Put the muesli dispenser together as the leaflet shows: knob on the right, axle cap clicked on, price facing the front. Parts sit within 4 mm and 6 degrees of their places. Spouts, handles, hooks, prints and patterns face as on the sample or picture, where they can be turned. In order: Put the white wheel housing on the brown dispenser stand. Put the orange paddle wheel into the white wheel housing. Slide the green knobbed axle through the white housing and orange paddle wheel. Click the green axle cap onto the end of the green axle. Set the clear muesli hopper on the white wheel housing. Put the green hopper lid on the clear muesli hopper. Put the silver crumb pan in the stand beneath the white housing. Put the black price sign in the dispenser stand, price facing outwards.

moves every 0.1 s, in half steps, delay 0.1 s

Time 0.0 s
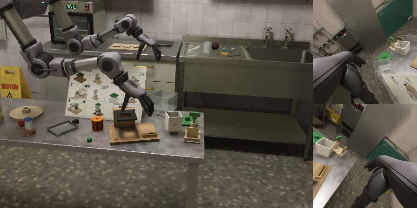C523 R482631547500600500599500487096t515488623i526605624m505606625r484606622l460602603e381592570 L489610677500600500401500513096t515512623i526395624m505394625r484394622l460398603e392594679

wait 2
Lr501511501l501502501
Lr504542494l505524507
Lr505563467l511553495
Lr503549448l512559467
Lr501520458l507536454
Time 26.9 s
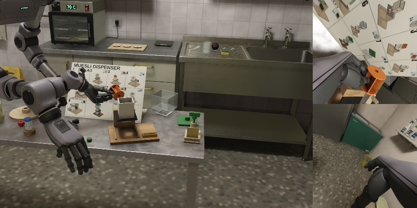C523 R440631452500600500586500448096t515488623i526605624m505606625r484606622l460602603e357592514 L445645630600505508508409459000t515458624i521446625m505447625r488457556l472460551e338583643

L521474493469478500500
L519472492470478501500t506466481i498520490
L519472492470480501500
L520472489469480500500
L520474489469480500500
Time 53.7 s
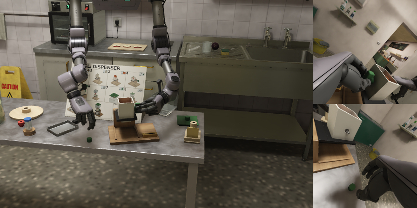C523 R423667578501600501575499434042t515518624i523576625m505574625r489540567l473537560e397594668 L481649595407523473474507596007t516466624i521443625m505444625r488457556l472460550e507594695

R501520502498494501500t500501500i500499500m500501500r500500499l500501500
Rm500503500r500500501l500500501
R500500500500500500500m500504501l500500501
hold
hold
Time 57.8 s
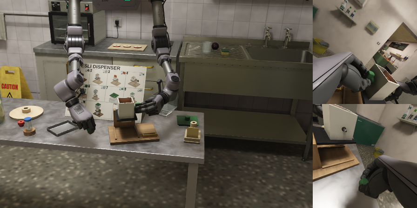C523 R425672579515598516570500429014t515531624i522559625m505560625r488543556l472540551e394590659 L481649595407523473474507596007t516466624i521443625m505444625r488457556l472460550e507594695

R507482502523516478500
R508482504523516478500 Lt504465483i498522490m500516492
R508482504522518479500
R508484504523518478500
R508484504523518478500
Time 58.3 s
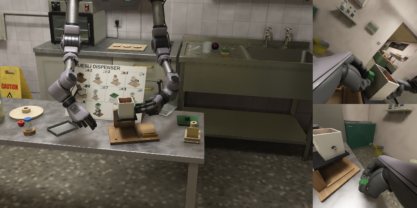C523 R428666581541585533557505418014t515531624i522559625m505560625r488543556l472540551e391588656 L481649595407523473474507596007t515465624i521443626m505443625r488457556l472460550e507594695

R510484502523518478500
R509484505523518478500
R509484505522516479500
R511486507522516479500
R512486505522518479500
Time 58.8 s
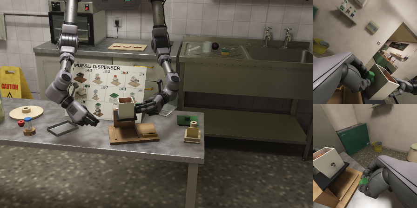C523 R432661582562566541544514411014t515531624i522559625m505560625r488543556l472540551e388587654 L481649595407523473474507596007t515465624i521443626m505443625r488457556l472460550e507594695

R512486505523520478500
R512486508523518478500
R512488508522518479500
R514488507522518479500
R515488506522518479500
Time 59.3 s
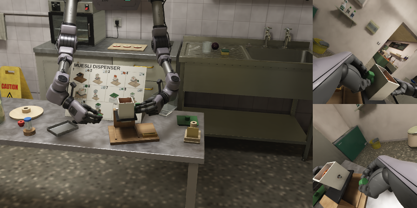C523 R436656584580543541533526409014t515531624i522559625m505560625r488543556l472540551e385589656 L481649595407523473474507596007t515465624i521443626m505443625r488457556l472460550e507594695

R516486507522518477500
R518488509522518477500
R518490509523520478500
R519490508522520479500
R522492508520516481500
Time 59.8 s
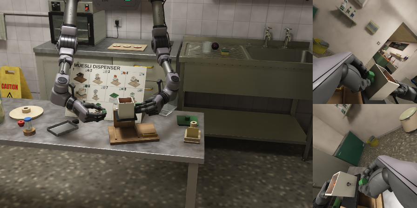C523 R440652585592520534524538411014t515531624i522559625m505560625r488543556l472540551e385591661 L481649595407523473474507596007t515465624i521443626m505443625r488457556l472460550e507594695

R522496508517514483500
R522496505513512487500
R521498506510510490500t504526490m500486493
R514500504 Lt506466483m500517491
hold
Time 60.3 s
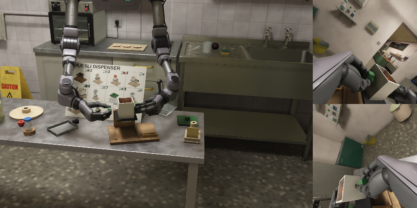C523 R447650587598500521519550415014t515531624i522559625m505560625r488543556l472540551e387593666 L481649595407523473474507596007t515465624i521443626m505443625r488457556l472460550e507594695

R499500498500500500500
hold
hold
R508498501501498502500
R517498502500496503500
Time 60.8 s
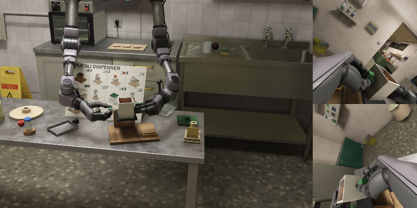C523 R447650587598499521518550415014t516531624i522559625m505560625r488543556l472540551e387593666 L481649595407523473474507596007t515466624i521443626m505444625r488457556l472460550e507594695

R521498503
R518498503
R514500504
R511500501
hold
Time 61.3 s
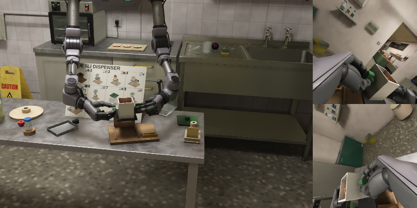C523 R452649588597500523519550416014t516531624i522559625m505560625r488543556l472540551e390594667 L481649595407523473474507596007t515466624i521443626m505444625r488457556l472460550e507594695

R503500500
hold
hold
R508498501t502526490 L497500500
R518498503 L493500498
R518500503 L489500499
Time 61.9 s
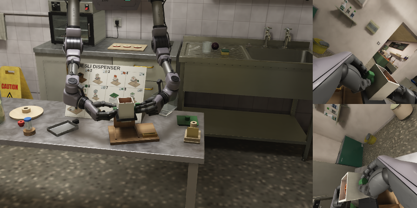C523 R453649589597500522519550416014t516531624i522559625m505560625r488543556l472540551e391594667 L481649595407523473474507596007t515466624i521443626m505444625r488457556l472460550e507594695

R515500503t502528489m500486493 L483498498
R518500506t503532487i499485494m500484492 L479498497
R521500506t503535484i499484493m500483491 L479498497
Rt504537483i499482493 L477500498t505465482i498520491m500517490
hold
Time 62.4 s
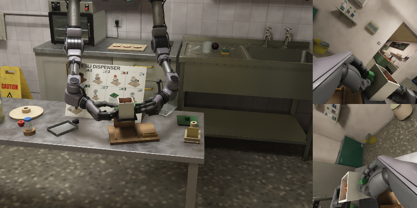C523 R454650589598501522519550415013t515531624i521558624m505559624r488543556l472540551e391594667 L481649594407524472473507596007t515466624i521443625m505444625r488457556l472460550e506594696

R515498506 L484498500
R508498504 L490498500
R504498502 L496500501
R500500500 L500500500
R497500500 L503500500
R494500499 L506500501
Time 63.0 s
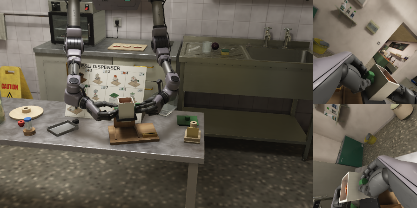C523 R454649589597500522519550416013t515531624i521558625m505559625r488543556l472540551e391594667 L481649595407523473473507596007t515466624i521443625m505444625r488457556l472460550e507594696

hold
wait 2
R497500500 L503498500
Rt503528489i499486495m500487494 L500500500t503473489i499515494m500513493
R500500500t501510497i500495498m500495498 Lt501490497i500505498m500505498
Rt500499500i500501500m500501500 Lt500501500i500499500m500499500
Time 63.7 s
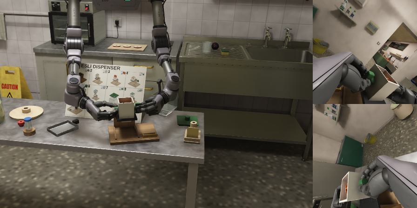C523 R454649589597500522519550416013t515531624i521559625m505560625r488543556l472540551e391594667 L481649595407523473474507596007t515466624i521443626m505444625r488457556l472460550e507594696

R500500500
Ri500501500 Li500499500
Rt500500499m500501500 Lt500500499i500499500m500499500
Rt500498500i500503500m500503500 Lt500502500i500497500m500497500
Rt500495500i501508500m500507500r500499503l500499502 Lt500506500i501493500m500492500r500501503l500501503
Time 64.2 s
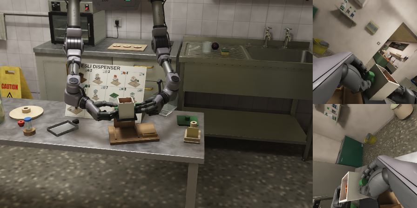C523 R454649589597500522519550416018t515528625i522561625m505561625r488543556l472540551e391594667 L481649595407523473474507596012t515468624i521441626m505442625r488457556l472460550e507594695

Rt500493500i501510500m500509500r500497506l500499504 Lt500508501i501491500m500490500r500501505l501502505
Rt500496500r500497507l500499504 Lr500501505l501502506
Rr500499506l500499505 Lt500502500i500496500r500501505l500501505
Rr500500504l500499504 Lr500501505l500501504
Rl500499504 Lr500501504
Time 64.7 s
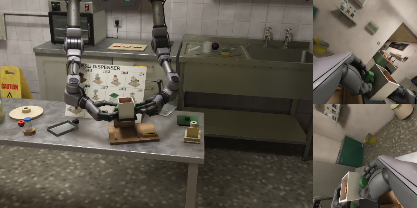C523 R454649589597500522519550416034t515522624i523571625m505571625r489540563l473539556e391594667 L481649595407523473474507596030t514476625i522431626m505431625r488459562l473462557e507594695

hold
R497500500r500500501 L503498500
R485500497 L514496504
R471500493 L528494508
R458500490 L540490511
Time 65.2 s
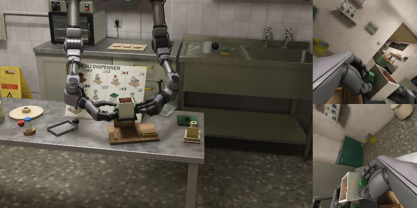C523 R453649589597500522519550416035t515522624i523572625m505571625r489540566l473538560e390594667 L482649595407523473474507596029t515475624i522431626m505431625r489460566l473463559e507594696

R451500488 L549488512
R454500491 L544490513
R462500492 L535492510
R481500495 L518496506
R493500498
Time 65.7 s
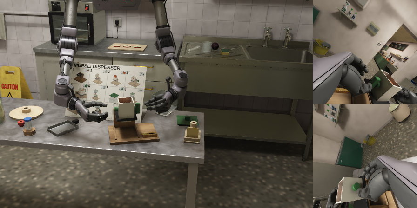C523 R442649586597500522519550416035t515522624i523572625m505571625r489540566l473538560e383592664 L492646598407523473474507596029t515475624i522431626m505431625r489460566l473463559e513595700

L500498500
hold
hold
hold
Lt500507502i501490500m500496500r500500502
Lt500527501i503473498m500484500r500500513l500501507
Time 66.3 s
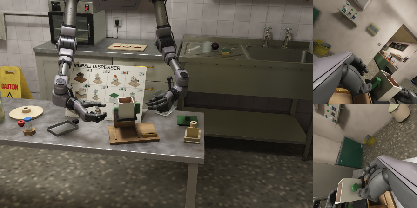C523 R440649586597500522519550416035t515522624i523572625m505571625r489540566l473538560e383592664 L494646599407523473474507596029t515475624i522431626m505431625r489460566l473463559e514595701

Lt500548492i505450486m500460494r499476541l499491531
Lt501549484i505454483m500447484r494429542l491455544
Lt501534483i504467481m500456480r492412519l484420520
Li502485489r495440497l485428493
Lt500509493m500491493r498477491l491461481
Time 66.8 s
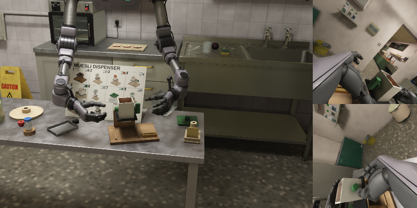C523 R441649586597500522519550416035t515522624i523572625m505571625r489540566l473538560e383592664 L494646599407523473474507596096t515528615i528374609m505376612r484396615l464418606e514595701

Lt500504496r499490493l497488489
Lt500502498l499495494
Ll499496495
R498498501500498500500 L503500500499500498500t500500499i500501502m500501502r500501502l500500501
R490490503496494501500 L516496507499502493500t500497501i499505505m500505505r501505506l501504506
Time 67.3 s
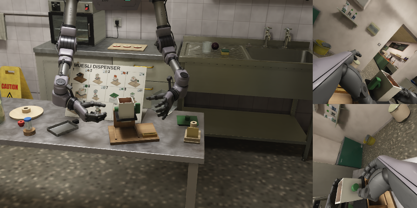C523 R441649586597500522519550416035t515522624i523572625m505571625r489540566l473538560e383592664 L494646599407523473474507596096t515537607i529368604m505367605r481367602l455376583e514595701

R478480508490490500500 L533492515500504487500t500493504i499508507m500508507r501509508l502508509
R472460520484484500500 L542490525499508480500i499510509m500510509r501508506l501504505
R471440534480478498500 L544488531500510474500t499496505i499504504m500505504r501506505l501504504
R472424544477474498500 L546488537500512469500t500496505i499505504m500505504r500504504
R473418549477474498500 L545488538500512469500t500493506i500504502m500502501r500503502
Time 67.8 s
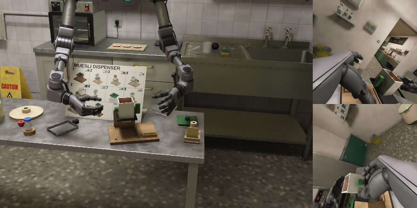C523 R435641590594503534530541414035t515522624i523572625m505571625r489540566l473538560e376593668 L503644604410537477480511597096t515530612i528378614m505377615r482377611l457384592e518595707

R474414550478472495500 L545488538499512467500t500501500i500502502
R475412552478472495500 L545490538499512467500t500499501i500501500m500501500
R478412552478472495500 L545490536499512467500t499491504i500506503m500504502
R479412551479470494500 L545490536499512467500t500501500i500500499m500500501
R483416548481470492500 L544490534500512469500t500499500i500501500m500501500
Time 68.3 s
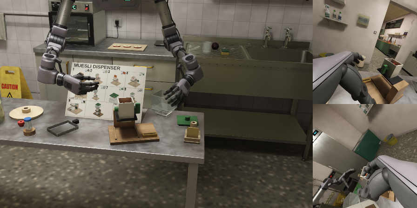C523 R428618605583511555552522417035t515522624i523572625m505571625r489540566l473538560e362593678 L515642615423563487495515599096t515524618i527382616m505380616r482380613l457385594e525594718

R484416547481470492500 L545492533500512469500t500505497i500497498m500499499
R487422544481472492500 L545492533499510470500
R487428541482476494500 L544492531500510472500i500498500m500499500
R488444533488482495500 L539494525501508479500
R491462520493488495500 L528496518500504487500
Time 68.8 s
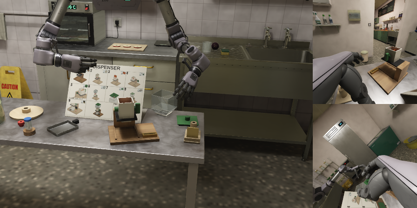C523 R423597618568519571572504431035t515522624i523572625m505571625r489540566l473538560e350587679 L528641624444583494510514599096t515526617i527381615m505380616r482380613l457385594e533592726

R496480511497494497500 L516498510501502494500
hold
hold
L500500500
hold
B492499494
